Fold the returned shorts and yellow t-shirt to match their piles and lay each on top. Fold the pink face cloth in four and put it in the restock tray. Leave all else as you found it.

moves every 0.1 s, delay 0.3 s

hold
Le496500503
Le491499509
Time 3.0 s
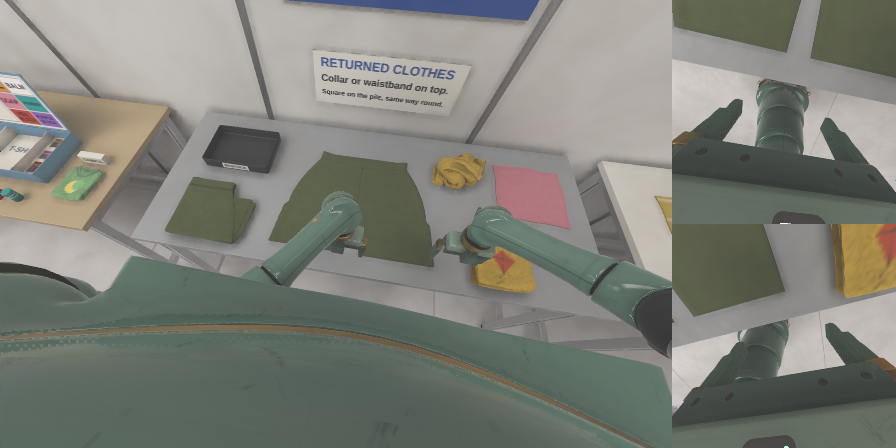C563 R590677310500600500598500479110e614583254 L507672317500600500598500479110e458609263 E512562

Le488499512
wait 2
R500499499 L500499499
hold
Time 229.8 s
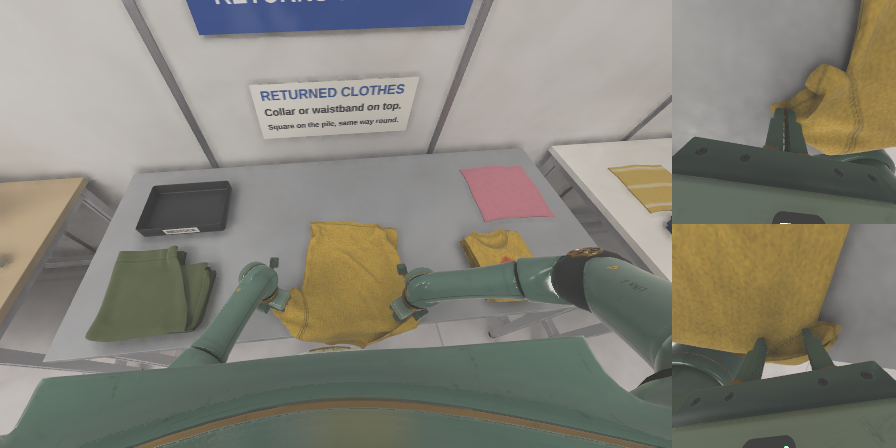C556 R556698299501600500588499548050e599588282 L457699306500600500593500463004e440613242 E496556

R506500488
R507499488
R506500488 L499502499
R506500487
R506500486 L499501499
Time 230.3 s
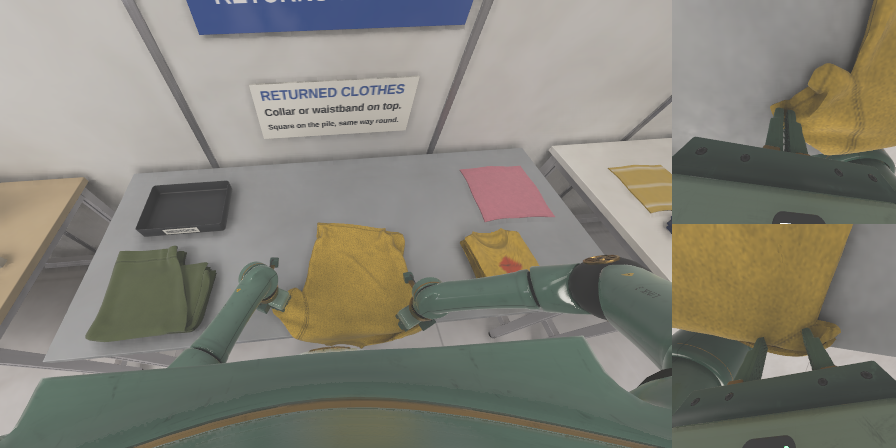C556 R559698292500600500588500548050e604588278 L457699306500600500593500463004e440613242 E496556

R506501486
R507501486
R506501488
R506500491 L499502499
R506499494
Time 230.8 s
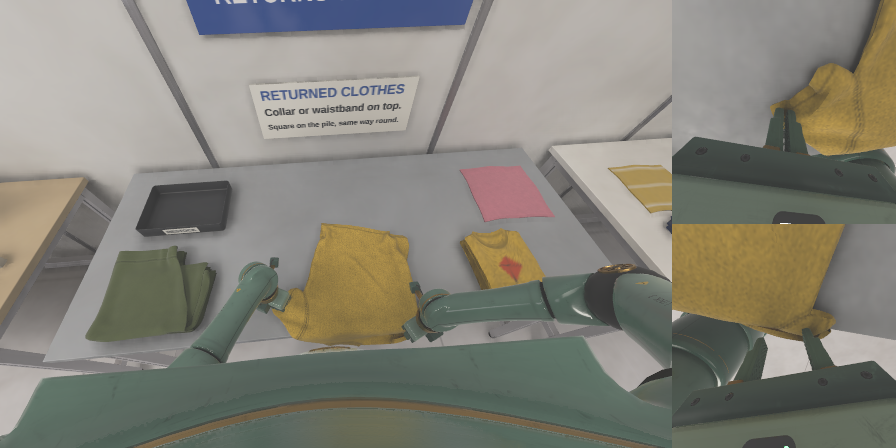C556 R562698286500600500588500548050e607588275 L457699306500600500593500463004e440613242 E496556

R506498497
R506495498 L499501499
R506492499
R506489499
R506487499 L499502499
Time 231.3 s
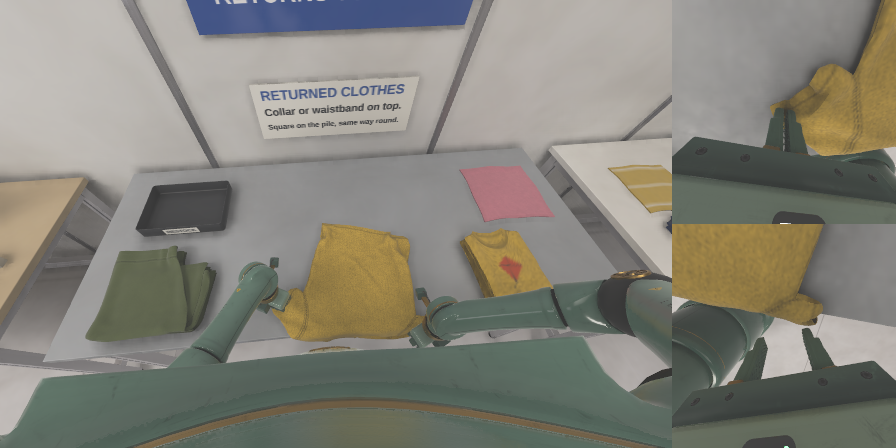C556 R565698282500600500588500548050e610587272 L457699306500600500593500463004e440613243 E496556

R506485499
R505485500
R505487500e508490503
R504490500e506492503 L499501499
R502495500
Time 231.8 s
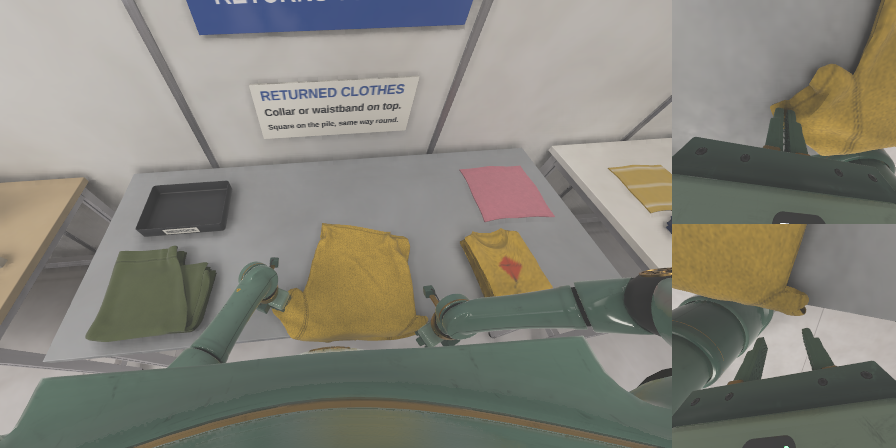C556 R569691282500600500588500548050e615583271 L457699306500600500593500463004e440613243 E496556

L499502499
hold
hold
hold
hold
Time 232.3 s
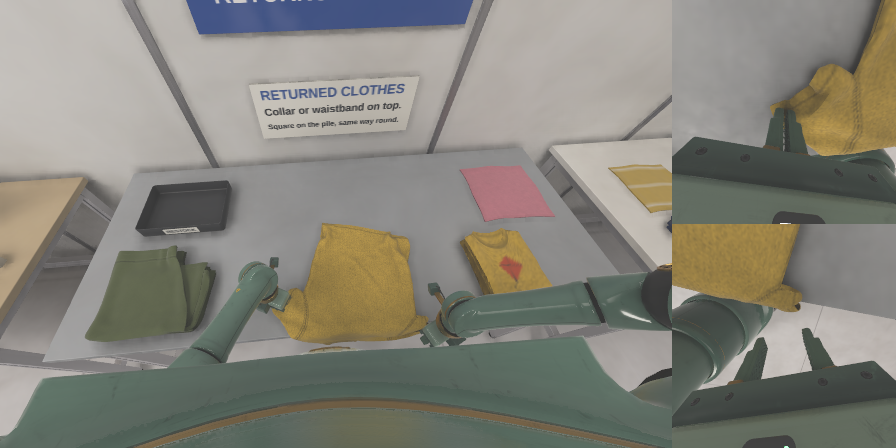C556 R570688282500600500588500548050e618579272 L457699306500600500593500463004e440613242 E496556

hold
hold
hold
hold
hold
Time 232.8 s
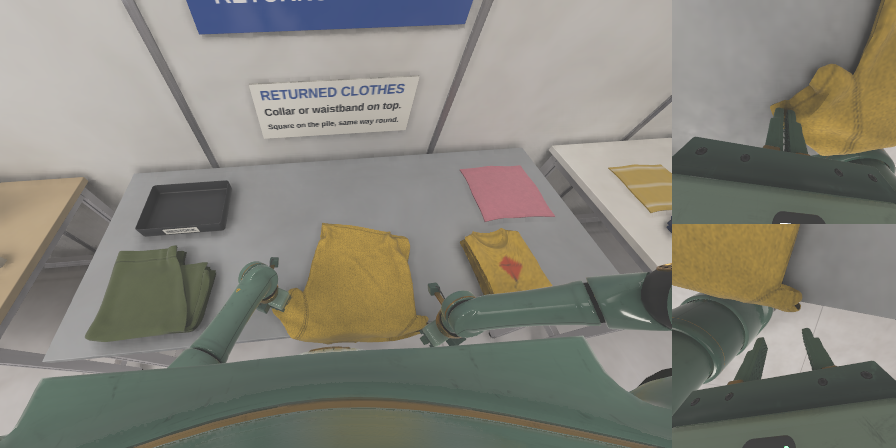C556 R570688282500600500588500548050e618579272 L457699306500600500593500463004e440613242 E496556

hold
hold
hold
hold
R500493507501502501460
R501486516501505501460
